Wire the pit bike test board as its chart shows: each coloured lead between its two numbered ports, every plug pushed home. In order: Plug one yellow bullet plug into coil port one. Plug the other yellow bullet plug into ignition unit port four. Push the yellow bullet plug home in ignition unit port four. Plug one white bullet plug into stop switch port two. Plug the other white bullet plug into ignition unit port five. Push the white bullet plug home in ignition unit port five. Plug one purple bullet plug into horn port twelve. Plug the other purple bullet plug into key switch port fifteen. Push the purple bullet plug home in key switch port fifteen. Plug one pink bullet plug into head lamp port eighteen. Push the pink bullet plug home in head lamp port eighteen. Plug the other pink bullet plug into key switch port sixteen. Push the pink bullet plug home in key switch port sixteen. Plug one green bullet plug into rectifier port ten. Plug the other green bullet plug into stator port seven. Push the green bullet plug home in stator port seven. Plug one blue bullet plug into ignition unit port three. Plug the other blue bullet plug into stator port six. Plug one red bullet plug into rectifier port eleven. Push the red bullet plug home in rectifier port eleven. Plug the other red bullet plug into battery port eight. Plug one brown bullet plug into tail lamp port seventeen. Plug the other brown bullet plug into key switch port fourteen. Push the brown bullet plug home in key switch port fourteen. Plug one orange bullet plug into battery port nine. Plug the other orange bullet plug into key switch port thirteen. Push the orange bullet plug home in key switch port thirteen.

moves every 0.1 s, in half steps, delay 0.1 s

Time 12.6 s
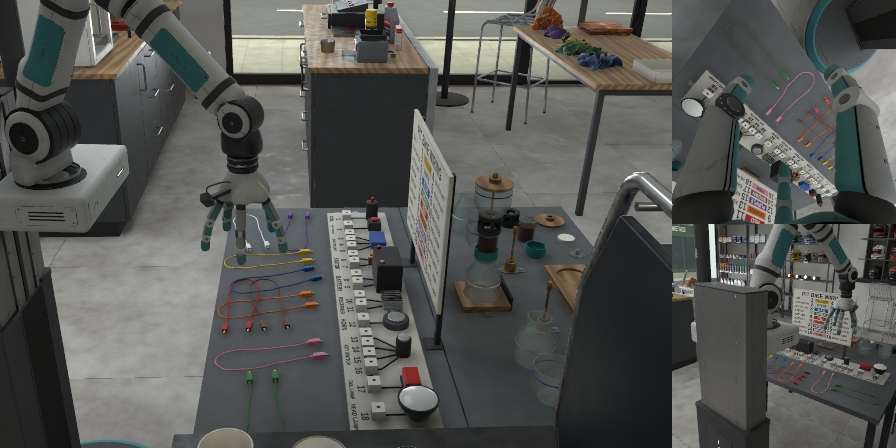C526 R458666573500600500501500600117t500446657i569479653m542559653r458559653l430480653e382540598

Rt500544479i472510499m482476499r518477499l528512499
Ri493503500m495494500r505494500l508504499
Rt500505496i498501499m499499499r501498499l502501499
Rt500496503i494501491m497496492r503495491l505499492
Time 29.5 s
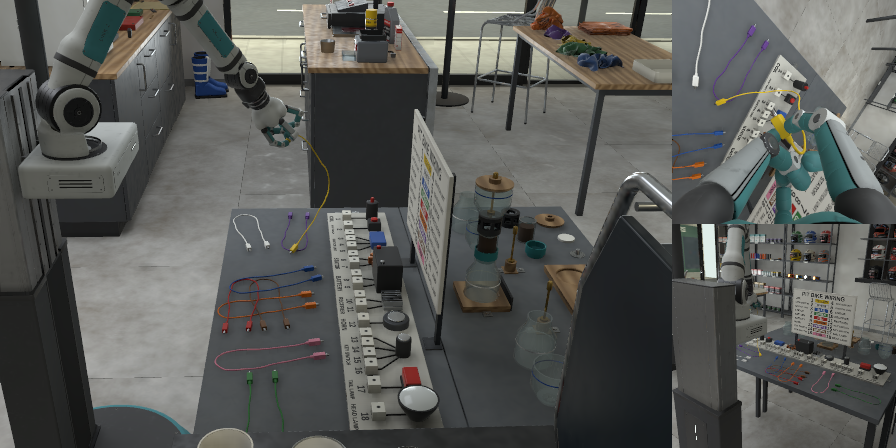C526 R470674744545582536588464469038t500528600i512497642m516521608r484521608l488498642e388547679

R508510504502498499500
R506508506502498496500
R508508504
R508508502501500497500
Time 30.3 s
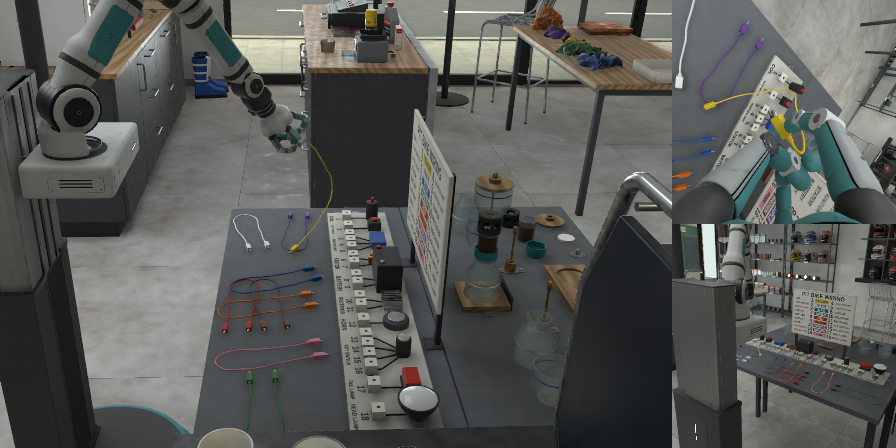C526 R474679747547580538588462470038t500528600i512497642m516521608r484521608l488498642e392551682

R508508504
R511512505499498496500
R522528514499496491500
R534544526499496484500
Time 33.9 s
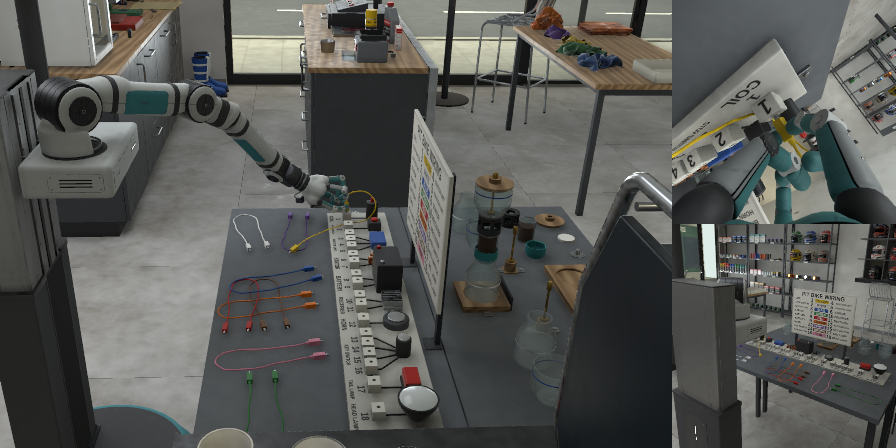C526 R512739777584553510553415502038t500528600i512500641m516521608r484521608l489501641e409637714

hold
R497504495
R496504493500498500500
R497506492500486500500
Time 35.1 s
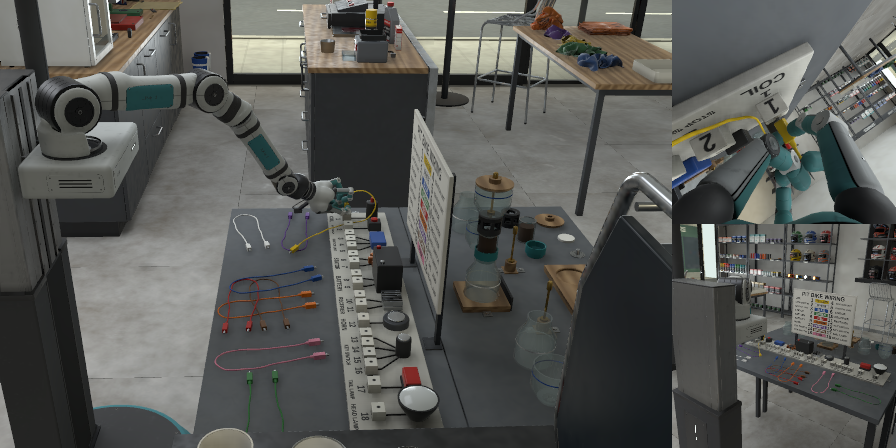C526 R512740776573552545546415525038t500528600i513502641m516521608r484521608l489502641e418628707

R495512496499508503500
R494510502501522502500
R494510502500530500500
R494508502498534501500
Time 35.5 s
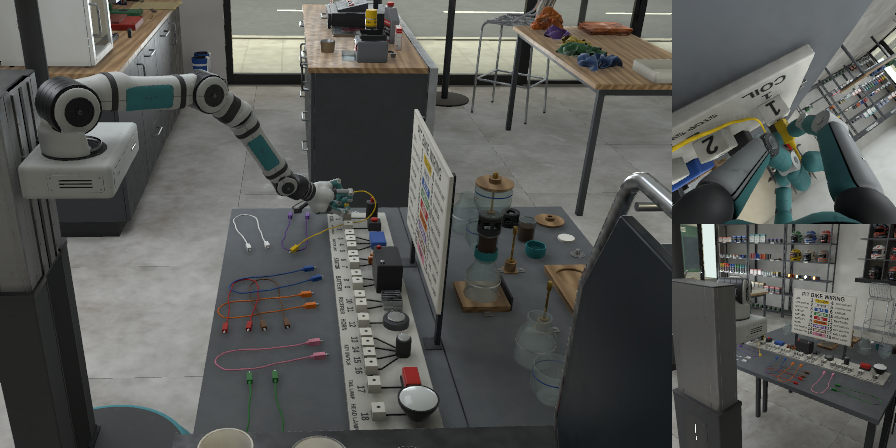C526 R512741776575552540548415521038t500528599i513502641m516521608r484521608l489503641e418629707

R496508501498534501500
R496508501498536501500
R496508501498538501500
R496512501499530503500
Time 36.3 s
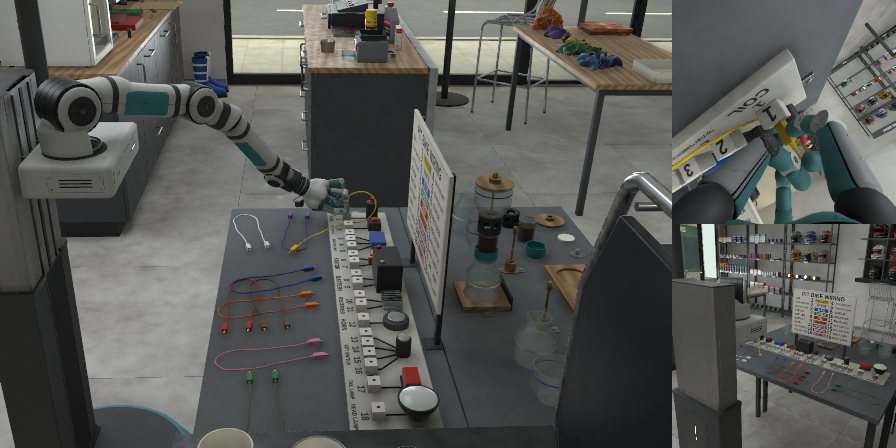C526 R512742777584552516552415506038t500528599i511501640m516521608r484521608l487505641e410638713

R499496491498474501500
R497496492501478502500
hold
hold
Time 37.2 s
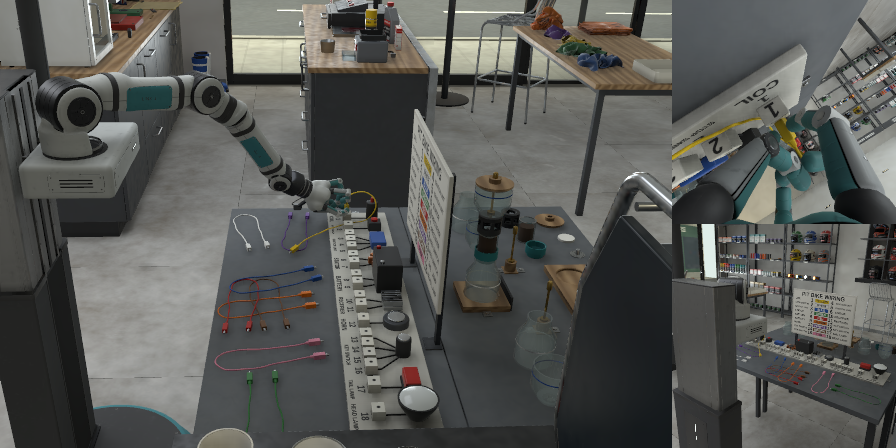C526 R512741776579553530551415515038t500528599i517496642m516521608r484521608l485497641e414631711

Ri506498502l494497503
Ri502499503l497498503
Ri497500501l500499502
Ri496500501l501499502
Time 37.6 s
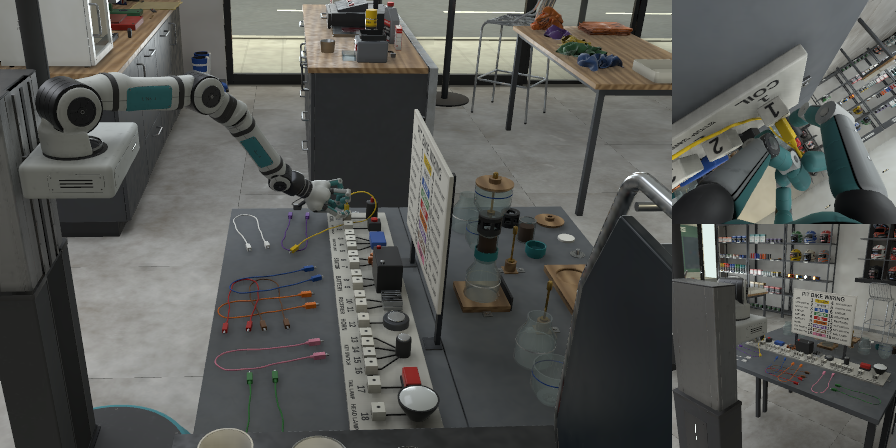C526 R512741776579553530551415515038t500528600i521494644m516521608r484521608l480495644e414630711

Ri498500502
Ri500500502l500499502
Ri501500502
Rl500500501
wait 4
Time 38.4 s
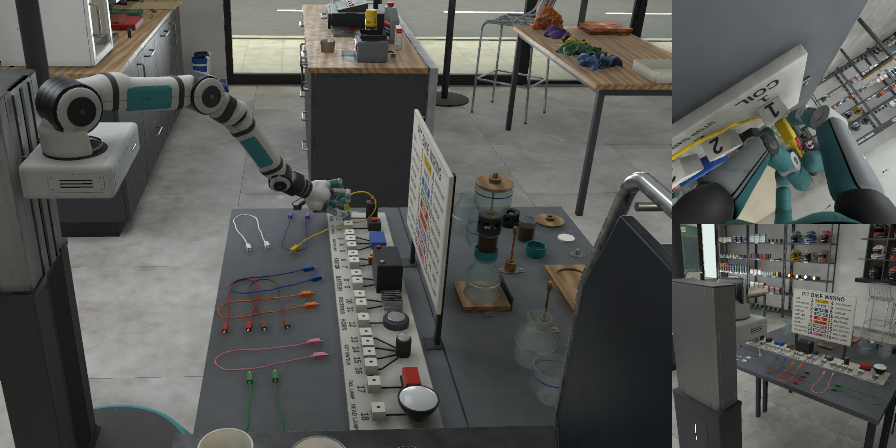C526 R512741776579553530551415515038t500528600i519494647m516521608r484521608l481494647e414630711

hold
R489490495498498501500
R480482492495498503500
R466466484494496509500
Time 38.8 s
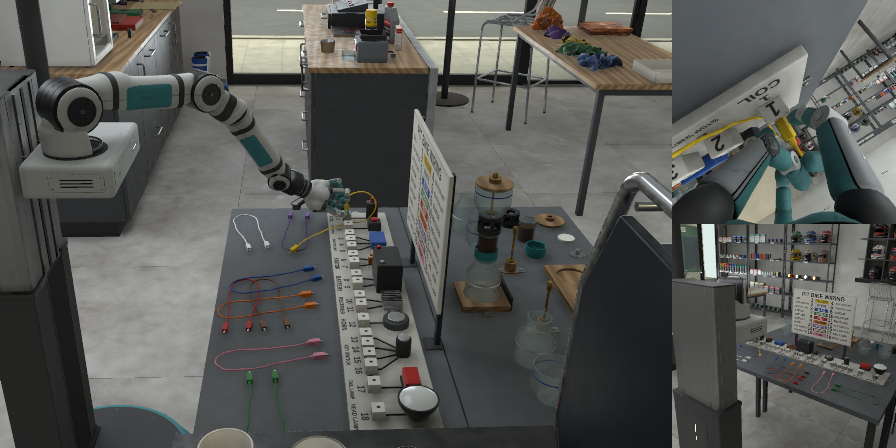C526 R510740775579554529552416517038t500528599i519494647m516521608r484521608l481494647e414627711

R453456476492492517500
R454454463490484533500
R458462451490476547500
R469470442489476553500
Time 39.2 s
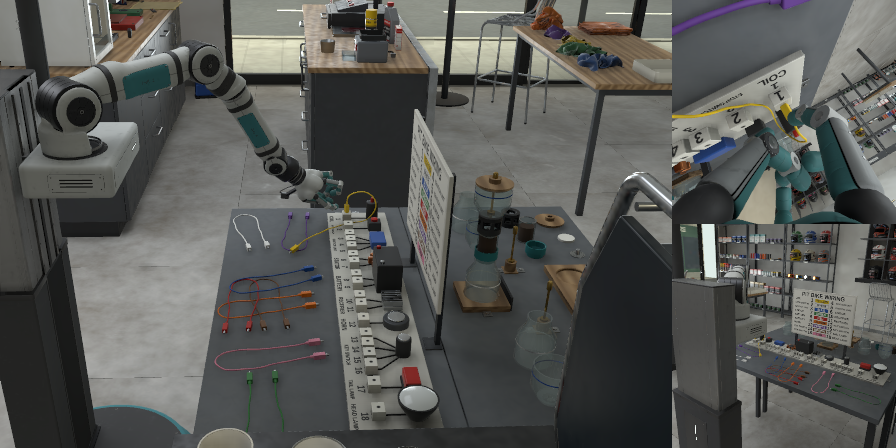C526 R501732770565569533563427527038t500528599i519494647m516521608r484521608l481494647e415610709

R474480438487478549500
R475488440485478546500
R474494438480478547500
R475496437475478545500
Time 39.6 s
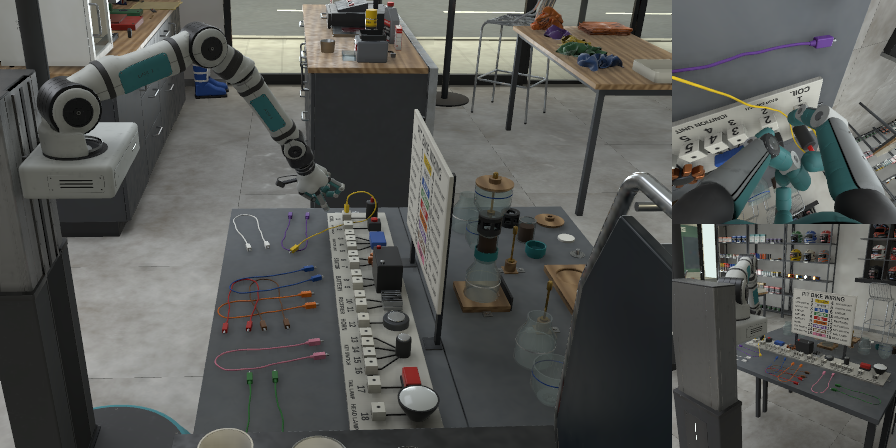C526 R494730756526591531579461548038t500528599i519494647m516521608r484521608l481494647e421597697

R477496441472478540500
R475502444467480536500
R475508444463480534500
R476516449459482532500
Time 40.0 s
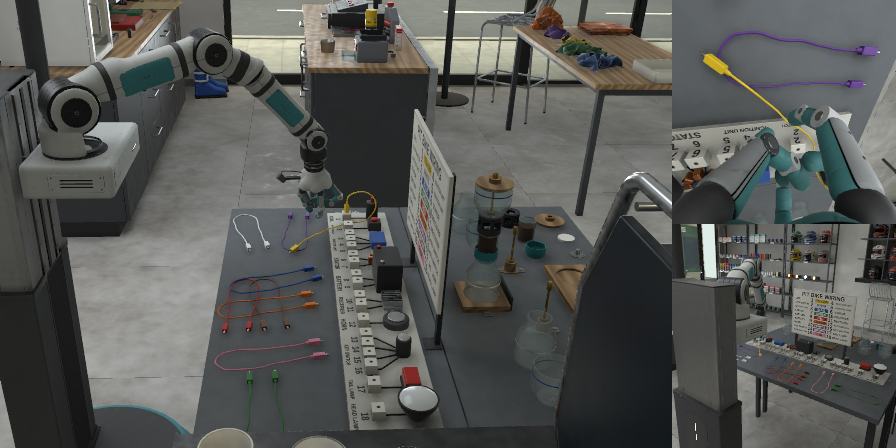C526 R488731744497600509576497565038t500528599i519494647m516521608r484521608l481494647e424603695

R476526453458484528500
R480530463466488520500
R485528474474492512500
R489520483483494507500
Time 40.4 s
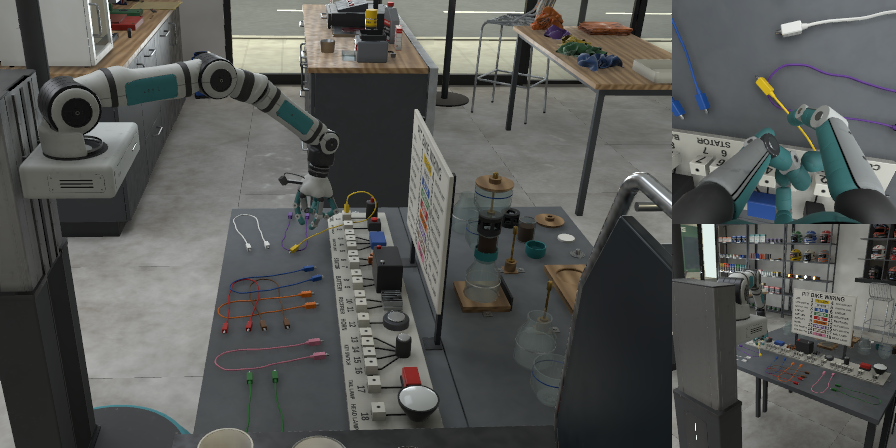C526 R484736736482597485569523569038t500528600i519494647m516521608r484521608l481494647e425616698

R493512490491496504500
R496504493
hold
hold
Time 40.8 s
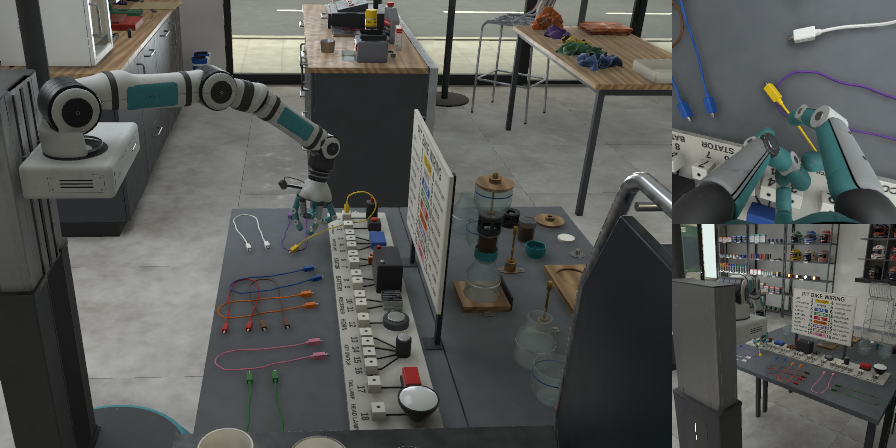C526 R483739734480596479566529569038t500528599i519494647m516521608r484521608l481494647e424624699

R490506492498498501500
R480516484496494505500
R470528477494490506500
R468534473494486506500
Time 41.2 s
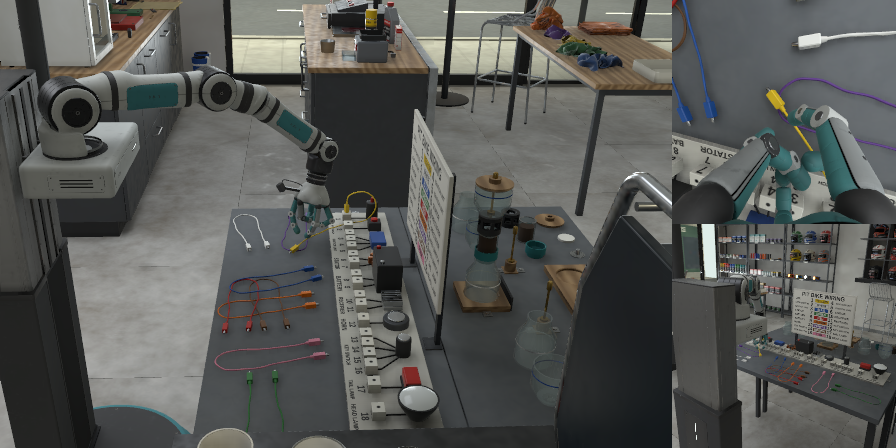C526 R481741732479595476564532570038t500528600i519494647m516521608r484521608l481494647e424624699

R474536479495488503500
R484532487497494502500
R492522491
R496514493
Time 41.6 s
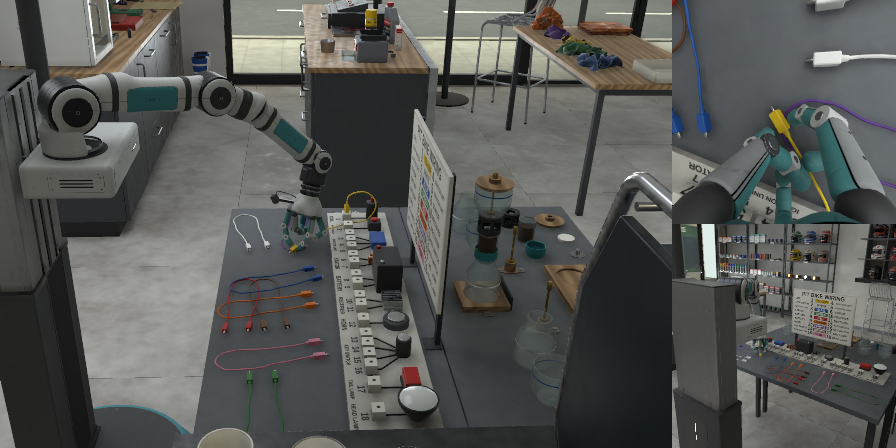C526 R476749728478593471558536573038t500528599i519494647m516521608r484521608l481494647e424628700

hold
hold
hold
R499498498
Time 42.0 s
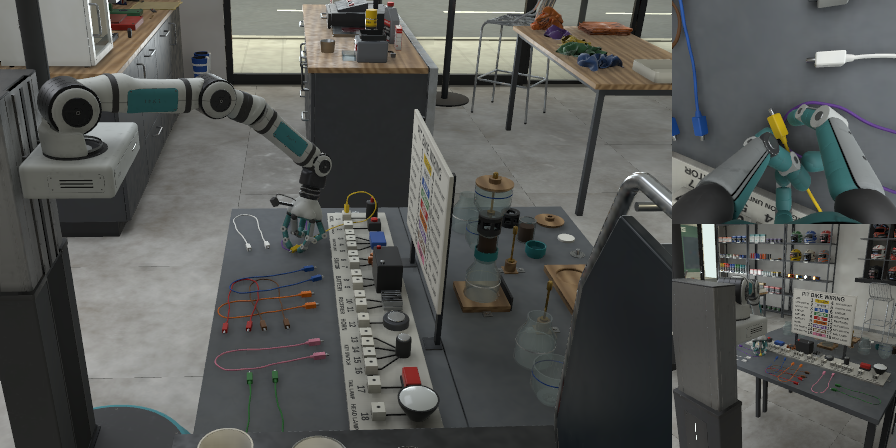C526 R476751728478593471558536573038t500528600i519494647m516521608r484521608l481494647e424629699

hold
hold
hold
R499496496500508500500
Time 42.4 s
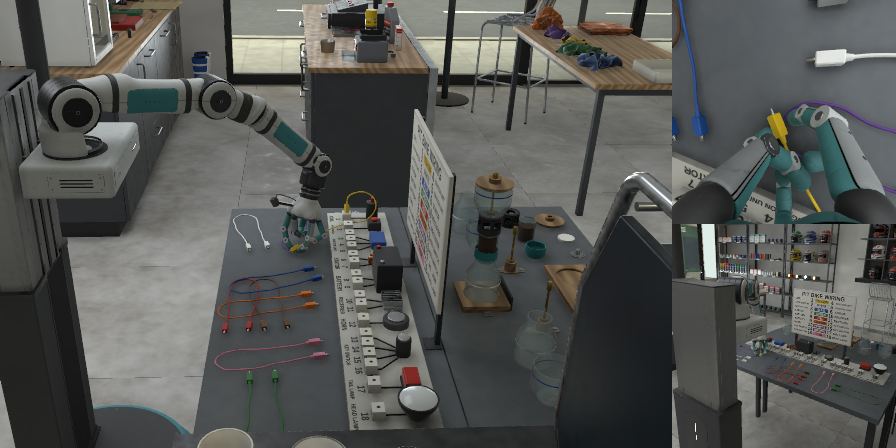C526 R476751728478593471558536573038t500528599i519494647m516521608r484521608l481494647e424630699

R501496494500518500500
R503498493499522503500
R501498494499520503500
R499498496500512500500
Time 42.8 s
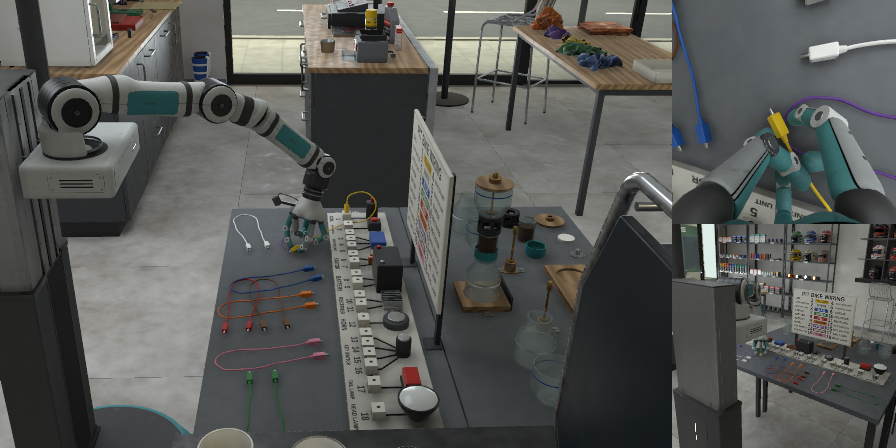C526 R477751727473593474567537564038t500528600i519494647m516521608r484521608l481494647e425633697

hold
hold
hold
hold
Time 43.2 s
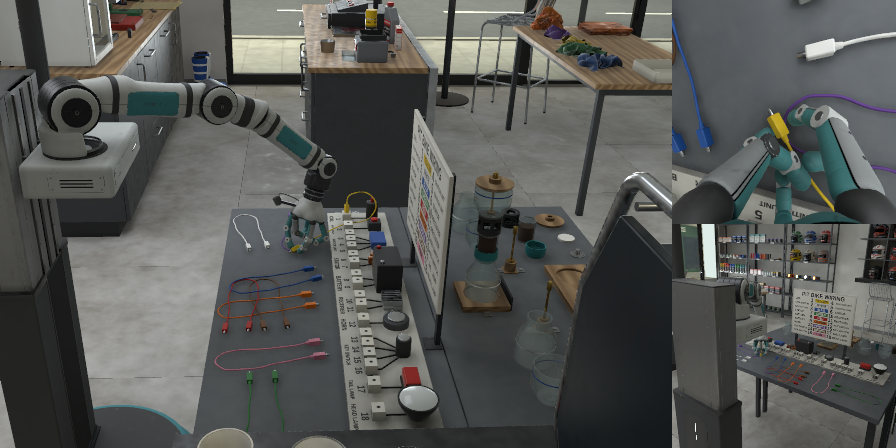C526 R477751727472593475568537563038t500528599i519494647m516521608r484521608l481494647e425632697

R499496496500504500500
R501494494498508501500
hold
hold
hold
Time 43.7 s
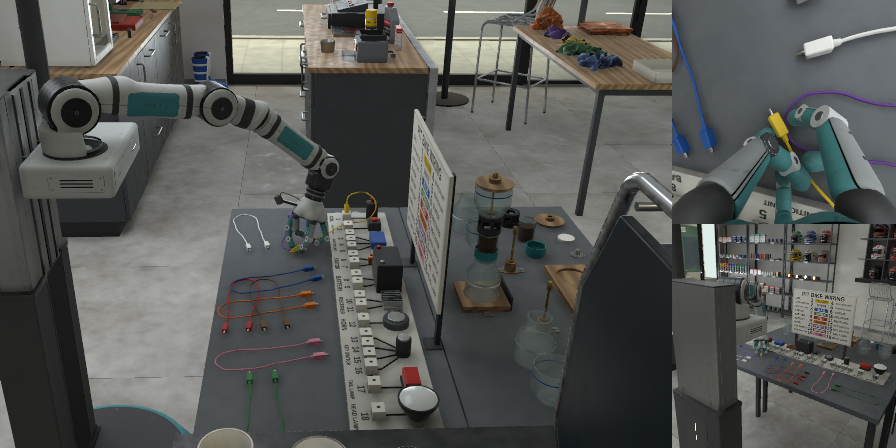C526 R477750727471592475570538560038t500528599i519494647m516521608r484521608l481494647e425633697

hold
hold
hold
hold
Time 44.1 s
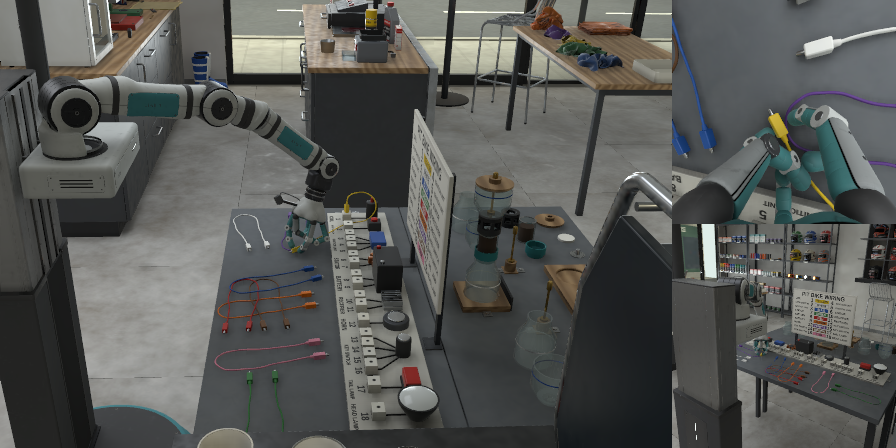C526 R477750727471592475570538560038t500528600i519494647m516521608r484521608l481494647e425633697

Ri498500500l502501500
Ri491503497l509503497
Ri488504493l512504493
Ri488504493l512504493
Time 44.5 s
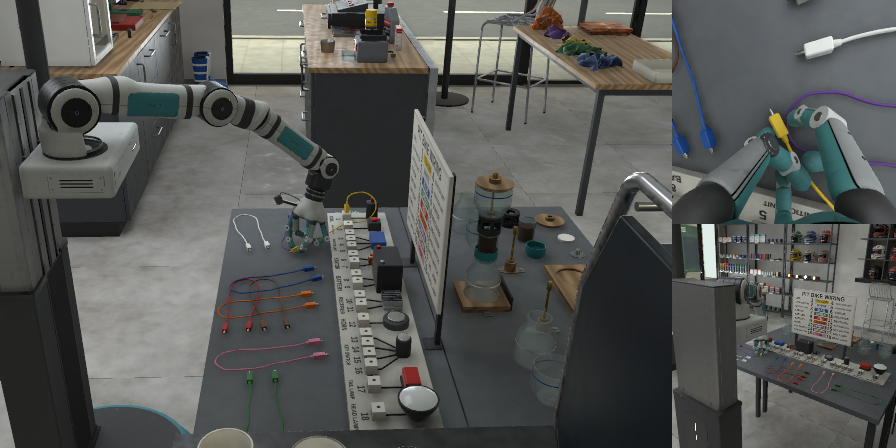C526 R477750727471592475570538560038t500528599i517495646m516521608r484521608l483495646e425633697

Ri488503493l512503493
Ri488502492l513501492
Ri488501492
hold
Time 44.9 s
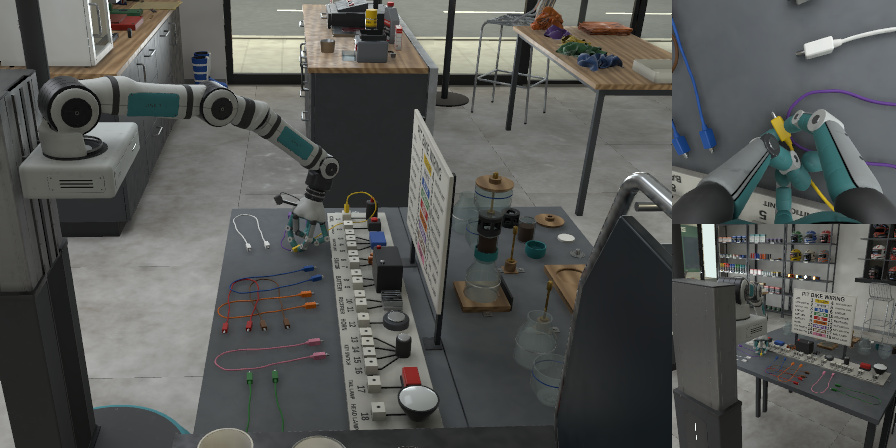C526 R477750727471592475570538560038t500528600i512497643m516521608r484521608l487498644e425634697

Ri489501494
hold
hold
R499482498
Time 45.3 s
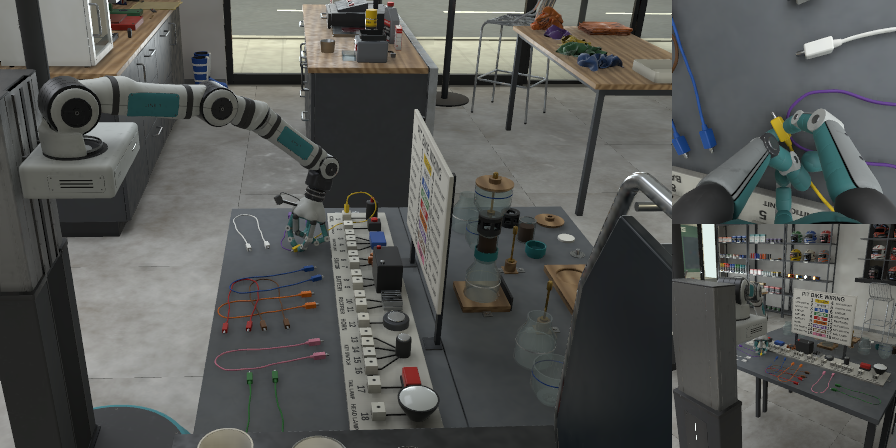C526 R477750727471592475570538560038t500528599i511497642m516521608r484521608l487498644e425633697

R499466498495500496500
R496454501481500482500
R492450503467498469500
R494448506462496458500
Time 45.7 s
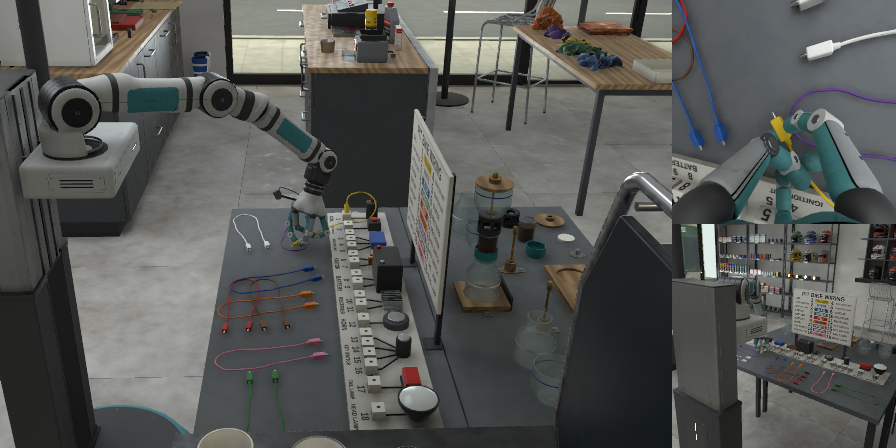C526 R477745726476592469573538558038t500528600i511497642m516521608r484521608l487498644e424626699

R497450507465494451500
R499452506472492447500
R502454506477490443500
R505456504483486442500
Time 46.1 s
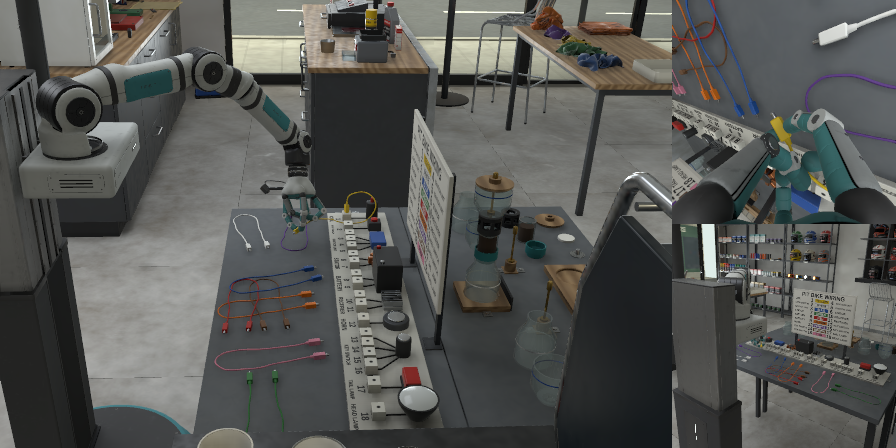C526 R478733727514583446582520553038t500528599i511497642m516521608r484521608l487498644e414610710

R507456503490484442500
R508456504500482442500
R511456505510478446500
R517460503520478451500
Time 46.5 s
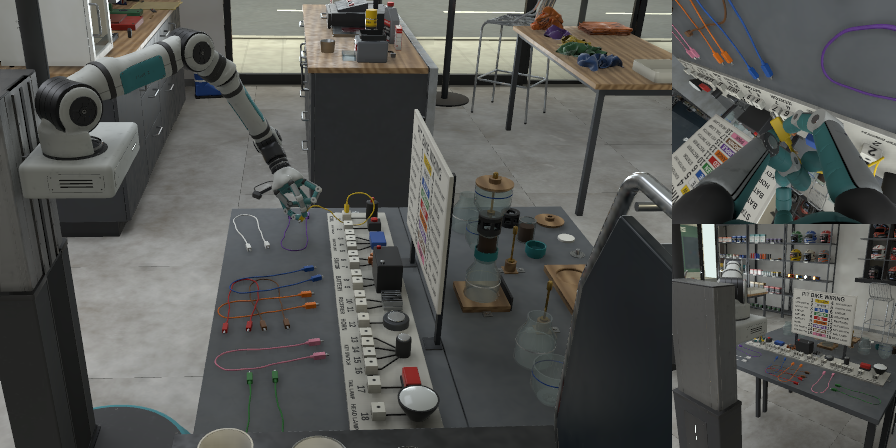C526 R481724729549568445579492561038t500528600i511497642m516521608r484521608l487498644e408602714

R523466502529478457500
R529480505535480465500
R535496506540482474500
R540508502544484480500
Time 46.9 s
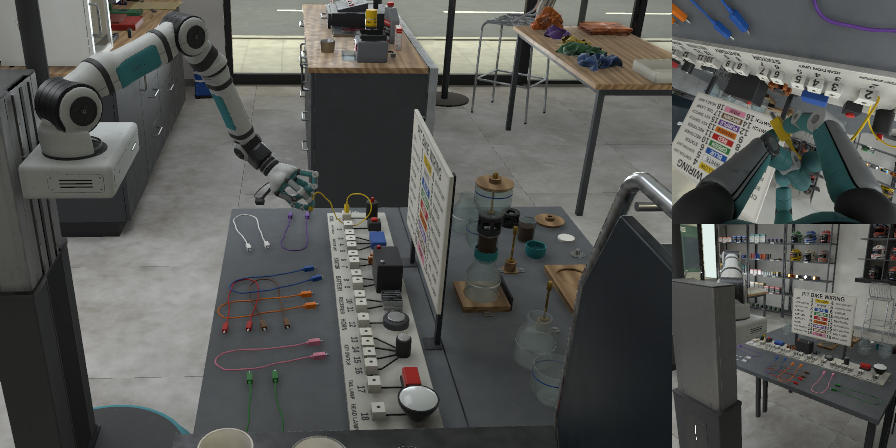C526 R487717731576556468560456566038t500528599i511496642m516521608r484521608l487498644e406593712

R542514501549486487500
R544516497551490493500
R549514494552492499500
R553516494553492504500
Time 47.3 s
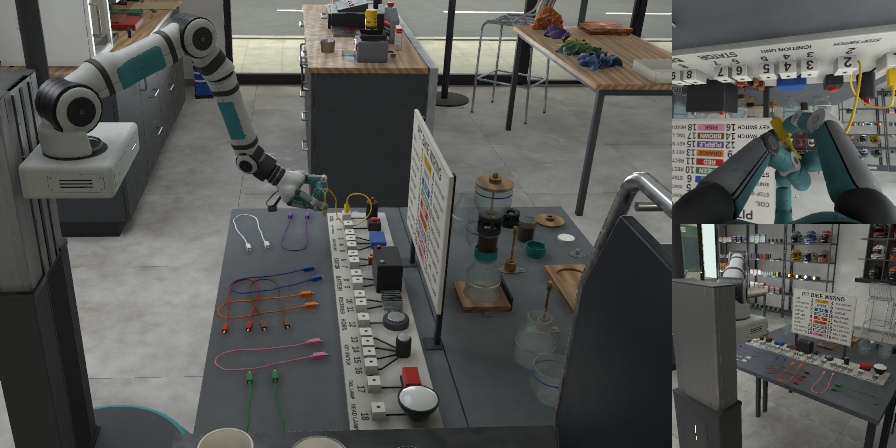C526 R498721732584555499549427548038t500528599i511496642m516521608r484521608l487498644e415594703

R554516495549494506500
R552516495542496506500
R547512495532498505500
R536508496521498503500
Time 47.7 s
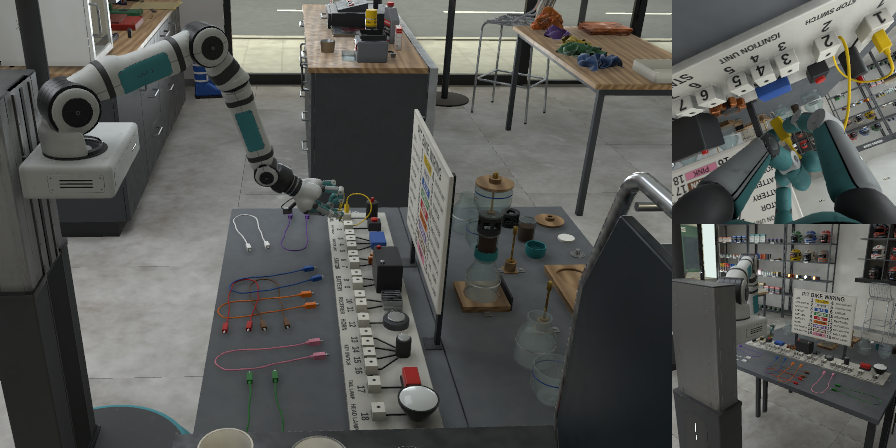C526 R509725733581555520551417523038t500528600i511496642m516521608r484521608l487498644e423598695

R524506496
R513502498503500498500
hold
hold
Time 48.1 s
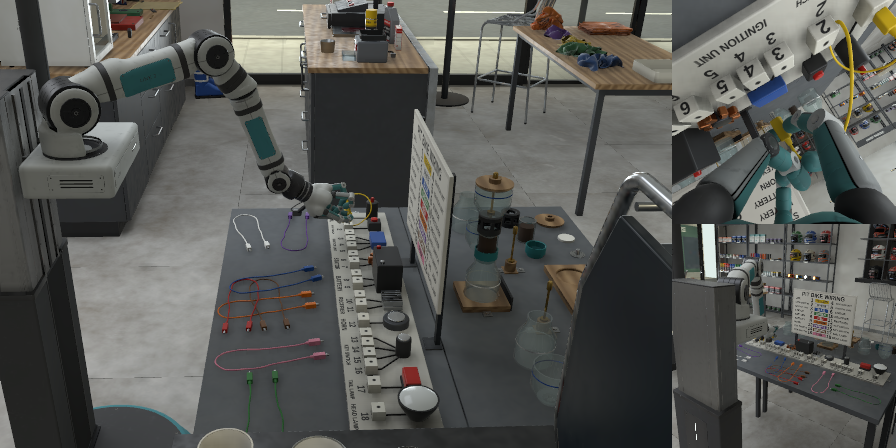C526 R514727733580555524552416518038t500528599i511496642m516521608r484521608l487498644e424601694

hold
hold
R503514498504502499500
R504520499506502501500
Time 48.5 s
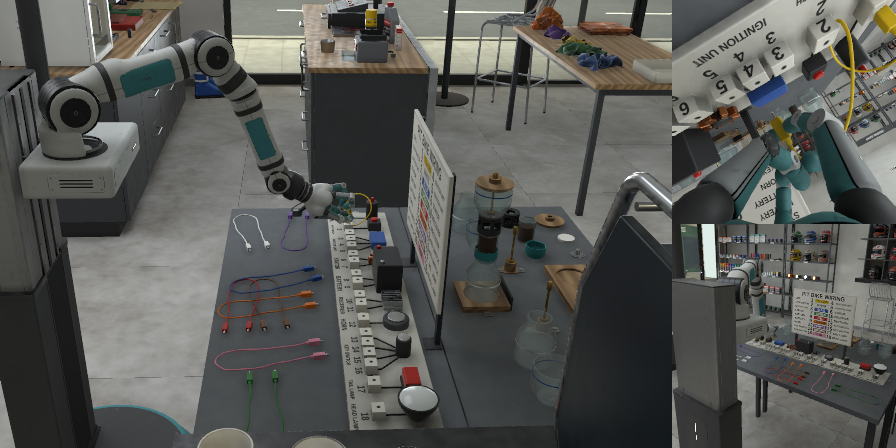C526 R514727733581554524551416517038t500528600i511496642m516521608r484521608l487498644e425603694

R501512497
hold
hold
hold
